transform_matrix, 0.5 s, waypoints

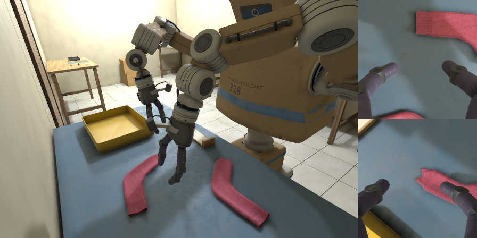R 433 -110 128, -15 20 -97, 70 71 4, 67, tips 0 -46 146, 0 38 147. L 525 108 116, 33 -9 -94, -13 -99 5, 58, tips 0 41 146, 0 -34 147. Base. Camera 695 469 450, -46 -78 -43, -85 53 -5
right matrix: -0.699 0.699 -0.150 0.433 0.673 0.714 0.195 -0.110 0.244 0.035 -0.969 0.128; gripper: 0.067; thumb: 0.000 -0.046 0.146; index: 0.000 0.038 0.147
left matrix: 0.934 -0.128 0.333 0.525 -0.104 -0.990 -0.091 0.108 0.342 0.051 -0.938 0.116; gripper: 0.058; thumb: 0.000 0.041 0.146; index: 0.000 -0.034 0.147
base: 0.000 0.000 0.000

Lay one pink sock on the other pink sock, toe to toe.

right matrix: -0.411 0.905 -0.107 0.454 0.839 0.421 0.345 -0.098 0.357 0.052 -0.933 0.077; gripper: 0.068; thumb: 0.000 -0.043 0.146; index: 0.000 0.041 0.147
left matrix: 0.855 -0.196 0.480 0.593 -0.132 -0.978 -0.164 0.083 0.502 0.077 -0.862 0.075; gripper: 0.031; thumb: 0.000 0.024 0.144; index: 0.000 -0.016 0.143
